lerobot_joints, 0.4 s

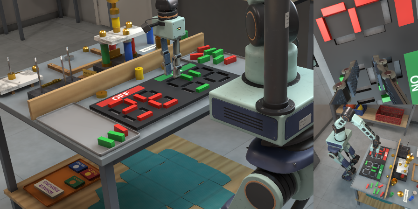R joints 33 35 30 112 -27 39 -75, 475 -68 94, 0 0 -100, 100 -2 0, 30. Torso joints 373. Base. Camera -712 1039 750, 68 -59 -43, -68 -73 -8
{"j1.pos": 32.6, "j2.pos": 35.1, "j3.pos": 29.7, "j4.pos": 112.4, "j5.pos": -27.0, "j6.pos": 39.4, "j7.pos": -75.0, "grip.pos": 22, "t1.pos": 373.1, "forward.pos": 0.0, "left.pos": 0.0, "turn_left.pos": 0.0}

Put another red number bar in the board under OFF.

{"j1.pos": 32.6, "j2.pos": 35.1, "j3.pos": 29.7, "j4.pos": 112.4, "j5.pos": -27.0, "j6.pos": 39.4, "j7.pos": -75.0, "grip.pos": 22, "t1.pos": 373.1, "forward.pos": 0.0, "left.pos": -63.7, "turn_left.pos": 0.1}
